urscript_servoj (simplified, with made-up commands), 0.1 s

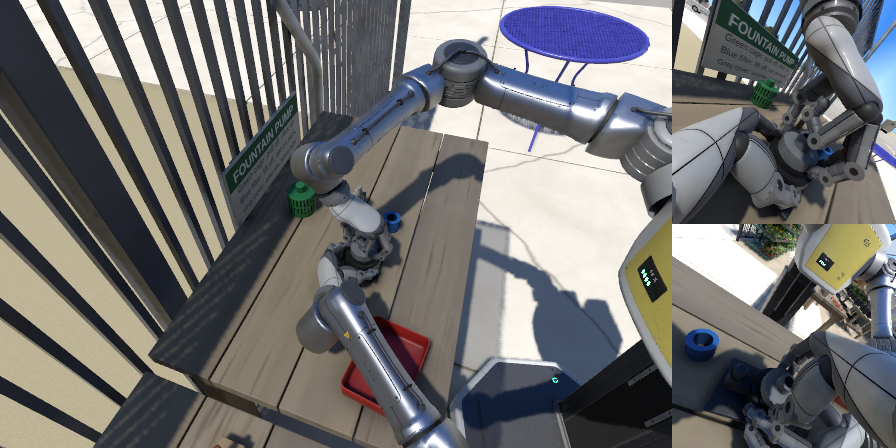R joints 86 50 -84 84 133 -91 -109, 597 -189 69, 0 1 -100, -92 40 0, 50, tips 13 17 134, 26 83 136, 7 84 135, -11 47 60. L joints 55 16 -47 74 108 -51 14, 602 -184 33, -66 -63 -41, -69 72 0, 70, tips 12 -8 134, 25 -96 139, 7 -93 135, -11 -47 61. Torso joints 676. Camera 604 349 729, 7 -67 -74, -100 -9 -1
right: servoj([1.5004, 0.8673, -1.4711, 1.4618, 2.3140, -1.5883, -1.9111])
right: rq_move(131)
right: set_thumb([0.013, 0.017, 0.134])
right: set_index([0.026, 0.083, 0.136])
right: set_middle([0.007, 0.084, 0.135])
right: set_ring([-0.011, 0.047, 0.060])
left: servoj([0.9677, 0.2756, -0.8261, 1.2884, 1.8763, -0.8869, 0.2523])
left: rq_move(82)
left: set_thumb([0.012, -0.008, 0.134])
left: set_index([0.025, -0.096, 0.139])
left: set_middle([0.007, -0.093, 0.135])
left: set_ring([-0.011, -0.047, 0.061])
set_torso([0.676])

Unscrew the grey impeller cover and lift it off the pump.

right: servoj([1.5393, 0.7788, -1.5088, 1.4453, 2.2175, -1.7685, -2.2292])
right: rq_move(167)
right: set_thumb([0.016, 0.053, 0.124])
right: set_index([0.024, 0.063, 0.131])
right: set_middle([0.007, 0.066, 0.130])
right: set_ring([-0.011, 0.046, 0.060])
left: servoj([0.9675, 0.2639, -0.8208, 1.2619, 1.8855, -0.8993, 0.2334])
left: rq_move(118)
left: set_thumb([0.015, -0.047, 0.127])
left: set_index([0.025, -0.090, 0.140])
left: set_middle([0.006, -0.073, 0.132])
set_torso([0.675])
